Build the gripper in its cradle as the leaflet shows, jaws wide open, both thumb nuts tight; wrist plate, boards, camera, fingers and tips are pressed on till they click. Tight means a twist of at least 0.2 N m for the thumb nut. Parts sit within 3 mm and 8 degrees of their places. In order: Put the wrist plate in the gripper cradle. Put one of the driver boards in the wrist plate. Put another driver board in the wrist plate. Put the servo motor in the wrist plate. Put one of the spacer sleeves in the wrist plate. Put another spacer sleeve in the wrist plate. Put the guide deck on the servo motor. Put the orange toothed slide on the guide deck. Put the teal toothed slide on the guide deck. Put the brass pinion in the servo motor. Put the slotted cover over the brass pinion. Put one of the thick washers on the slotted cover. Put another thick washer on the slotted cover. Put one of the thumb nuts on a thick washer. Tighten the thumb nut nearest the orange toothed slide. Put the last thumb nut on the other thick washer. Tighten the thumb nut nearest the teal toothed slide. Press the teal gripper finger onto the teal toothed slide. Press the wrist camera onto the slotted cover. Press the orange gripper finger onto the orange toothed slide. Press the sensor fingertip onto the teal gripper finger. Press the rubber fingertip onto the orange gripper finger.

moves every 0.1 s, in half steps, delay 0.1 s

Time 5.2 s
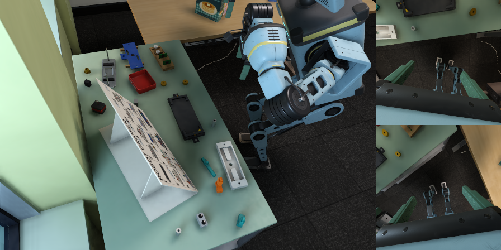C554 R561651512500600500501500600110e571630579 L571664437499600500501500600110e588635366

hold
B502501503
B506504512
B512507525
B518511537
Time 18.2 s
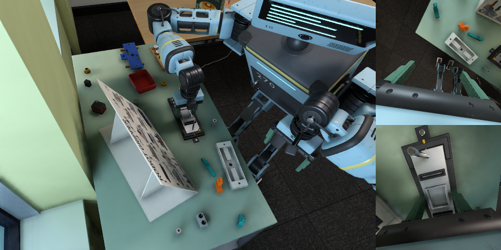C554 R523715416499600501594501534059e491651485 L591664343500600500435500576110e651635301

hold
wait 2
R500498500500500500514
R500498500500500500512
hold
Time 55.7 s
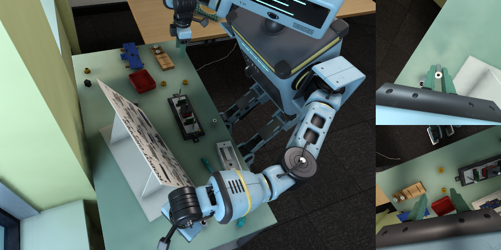C554 R513676468500600500524500403055e500637541 L516701297499600499430500571015e589649325

L500486500
hold
L500500500
hold
L508490502500502500500
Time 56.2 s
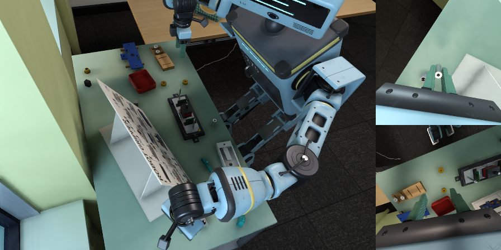C554 R513676468500600500524500403055e500637541 L516698297499600500430500571015e589648325

L520472504500506500500e530482486
L542462512500514500500e554478472
L570462526500526500500e582486460
L582468544502538500500e598494462
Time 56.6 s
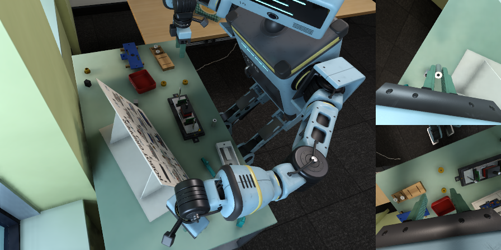C554 R513676468500600500524500403055e500638541 L523692299499600499435500576015e601645319

L578472562502550500500e590494472
L560478580502560498500
L536484594502566498500
L514486604502568498500
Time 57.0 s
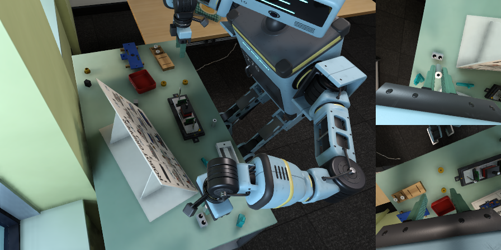C554 R513676468500600500524500403055e500637542 L538687313499600499469500595015e616644314

L494484608500568498500
L480486610500566498500e458486510
L472488608500562500500
L468488606502558500500
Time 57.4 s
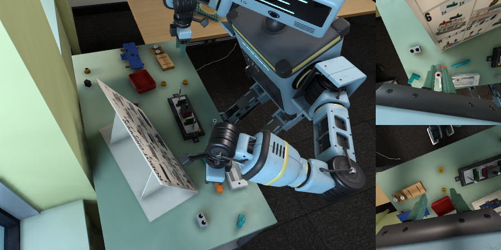C554 R513676468500600500524500403055e500637541 L536684336499600499518501598015e609642316

L466488606502556500500
L466494606500556500500
L468496606500554500500e432492532
L472496608500554500500e434486536
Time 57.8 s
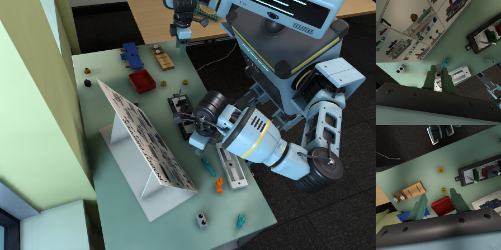C554 R513676468500600500524500403055e500637541 L529682360499600500557501582015e594641322

L480498608500554500500
L488504608500552500500
L500512606502550500500
L510518592502544500500
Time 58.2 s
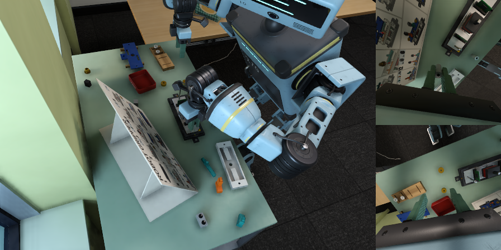C554 R513676468500600500524500403055e500637541 L526682383499600499585501553015e580641332

L516524566502532500500
L514520538500518500500
L508510514
hold
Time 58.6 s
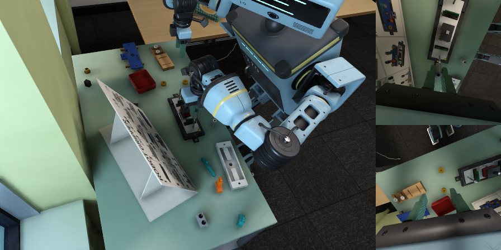C554 R513676468500600500524500403055e500637541 L529686396499600500594501534015e576643335

hold
L498500500
hold
L500506500
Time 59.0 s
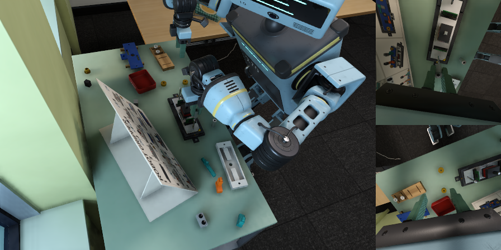C554 R513676468500600500524500403055e500637541 L529686396499600500594501535015e576643335

L500514500502500502500
L500520500
L500520500
L500520500e500504500
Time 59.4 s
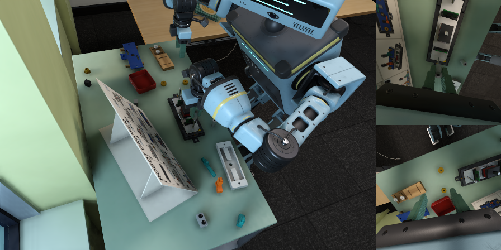C554 R513676468500600500524500403055e500637541 L529690396499600501594501535015e577645334

L500518500e502502498
L500514500
hold
hold
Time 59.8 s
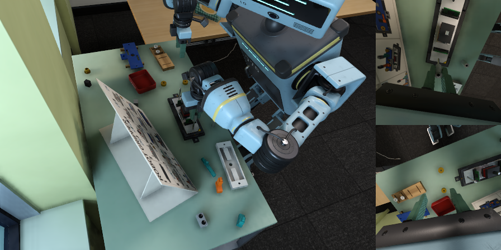C554 R513676468500600500524500403055e500637541 L529692396498600501594501535015e577645334

hold
L500502498
L500496498
L498494498
L498496500
L498504500
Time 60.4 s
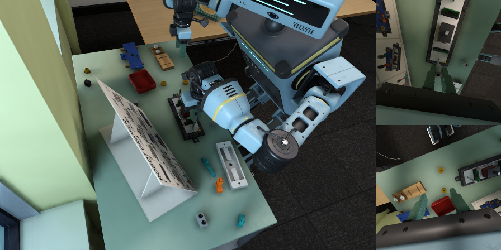C554 R513676468500600500524500403055e500637541 L529691396499600501594501535015e577645334

L498510498
L500510498
hold
hold
L500502500
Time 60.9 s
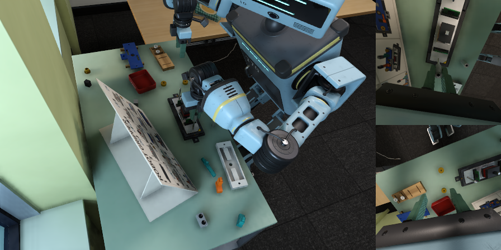C554 R513676468500600500524500403055e500637541 L529692396498600501594501535015e577646334

L502496500
L502494500
L502496500
L502506500
L500512500
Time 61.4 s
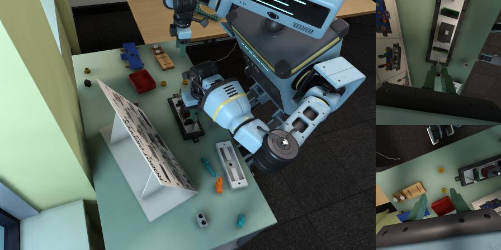C554 R513676468500600500524500403055e500637541 L529691396498600501594501535015e577645334

L500510500
hold
hold
hold
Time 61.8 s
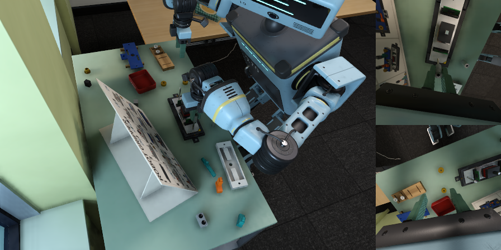C554 R513676468500600500524500403055e500637541 L529693396499600501594501535015e577646334

L500520500
L500542500
L500556500
L500556500
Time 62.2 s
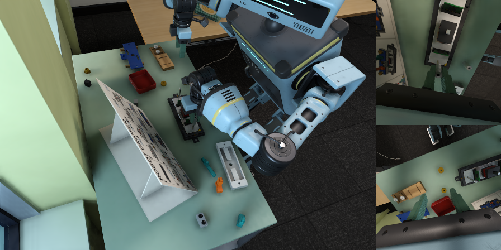C554 R513676468500600500524500403055e500637541 L529699396499600501594501535015e577649334

L500546500
L500532500e502510498
L500516500
L500504500
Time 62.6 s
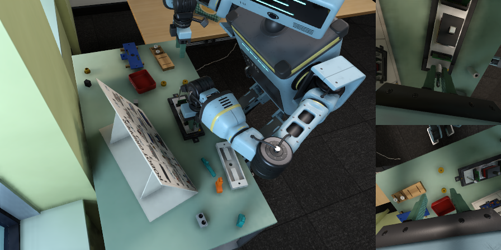C554 R513676468500600500524500403055e500637541 L529708396499600501594501535015e577654334

hold
hold
L500502500500500500515
L500502500500500500512
hold
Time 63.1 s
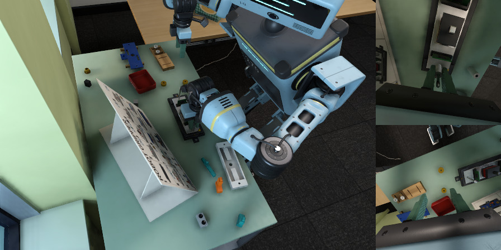C554 R513676468500600500524500403055e500637541 L529708396499600501594501535027e577654334

hold
R506498490500496500479 L500488500
R518496474500488500500 L500464500
R532500452500476500500 L500444500
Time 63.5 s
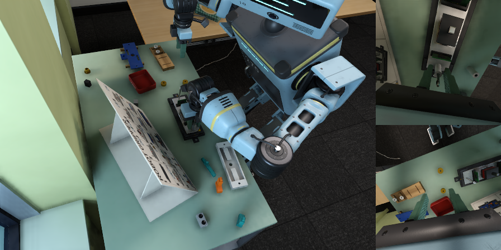C554 R514676466500600500526500404043e500637540 L529706396499600501594501535027e577653334

R544514432500466500500 L500434500
R552526420500460500500 L504438494500500500540
R554532416500458500500e482504390 L512452486500500500540
R554536414500458500500e490502388 L532474468500502498540
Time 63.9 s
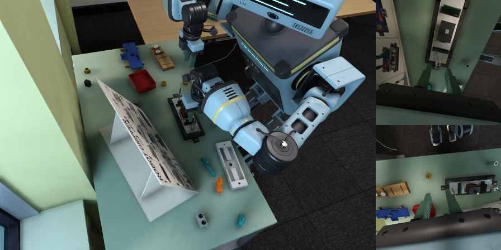C554 R525680449500600500554500416034e493637517 L530692394498600501594501535047e578646333

R556538416500458500500 L554494448500504498535
R554540416500458500500 L568512432500506500500e582508444
R554542416500460500500 L576526428500506500500e596510444
R554542418498460500500 L576534428500506500500
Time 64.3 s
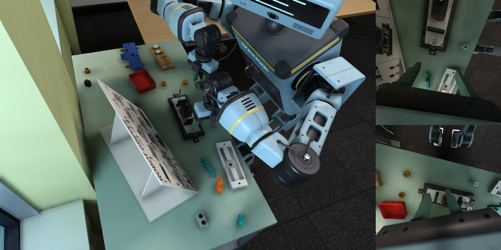C554 R535688432500600501575501434034e493639499 L542693383499600501595501532082e589646325

R552542418498460500500 L576540430500508500500
R550546420500460500500 L574546430500508498500
R550548422500462500500 L570546430498506498500
R542544434498468500500 L560542440498504500500
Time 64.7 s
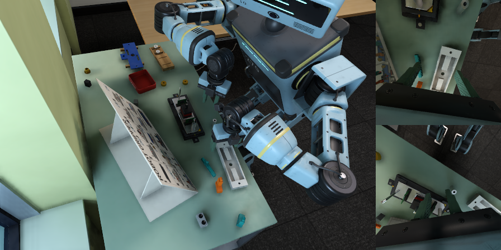C554 R548699413500600501593501462034e500645472 L559703365499600500597501526082e618652314

R530538454498476500500 L544536456
R516526474498486500500 L526524474500502500500
R506512490 L510510490
R500502498 L500502498
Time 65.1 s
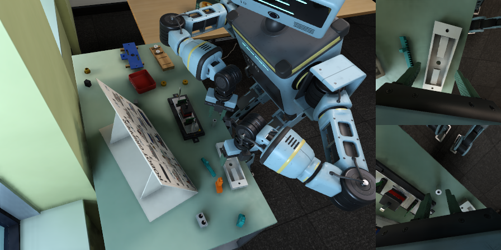C554 R552704406500600501596500474034e504649465 L566708359499600500597501525082e629654313

hold
hold
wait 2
R500500498
hold
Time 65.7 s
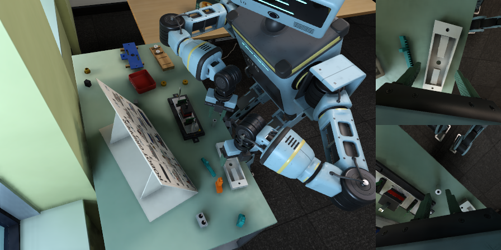C554 R552704406500600500596500473034e504649465 L566708359499600500597501525082e629654313

hold
hold
R498514500
R498530500
R498538500
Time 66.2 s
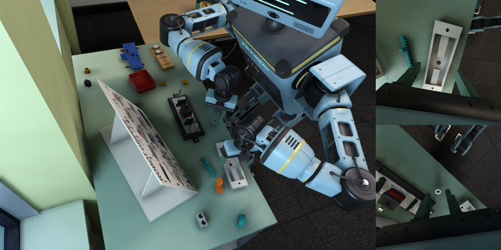C554 R552706405500600500596500473034e504651465 L566708359499600500597501525082e629654313

R500536500
R500530500
R500520500
R500510500
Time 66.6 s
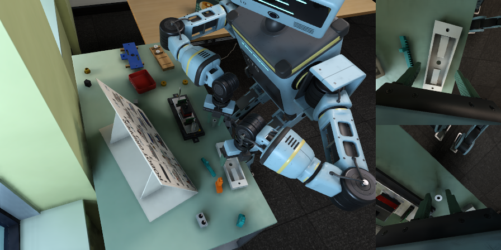C554 R552713405500600500596500473034e504654465 L566708359499600500597501525082e629654313

hold
hold
R500500500500500500473
hold
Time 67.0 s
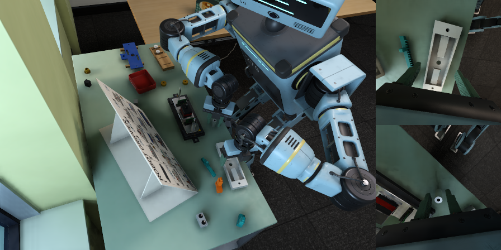C554 R552714405500600500596500473029e504655465 L566708359499600500597501525082e629654313

hold
hold
R500498500
R500486500
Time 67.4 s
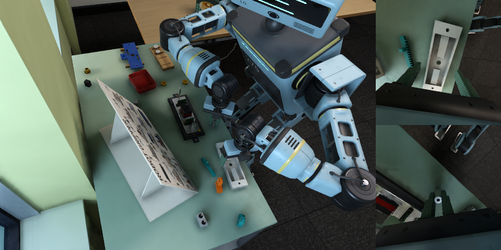C554 R552714405500600500596500473015e504655465 L566708359499600500597501525082e629654313

R500470500
R500454500
R500442500
R500446500
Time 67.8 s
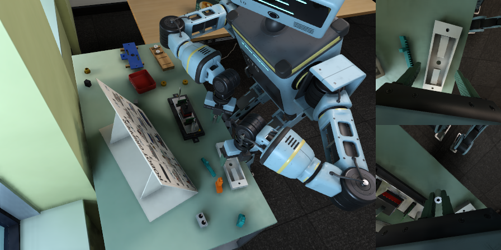C554 R552705405500600500596500473015e504650465 L566708359499600500597501525082e629654313

R502458500
R502476500
hold
hold
